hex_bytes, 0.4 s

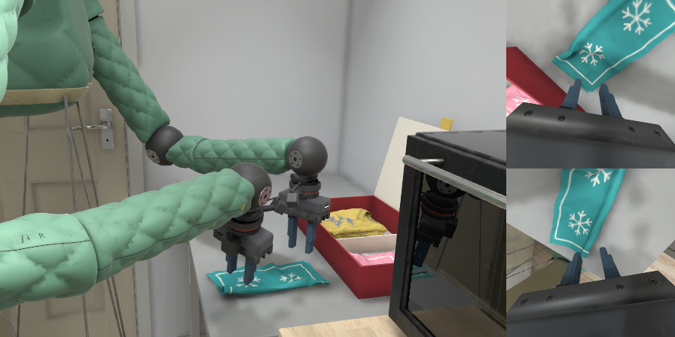R -20 438 820, -6 95 29, 77 23 -60, 34. L 115 438 953, -2 100 0, -80 -2 60, 34. Base. Camera 506, 0 26 97, 100 -1 0

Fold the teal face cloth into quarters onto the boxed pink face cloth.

8688567F681D7FC514B1081F90E8028E789850CB12800800800
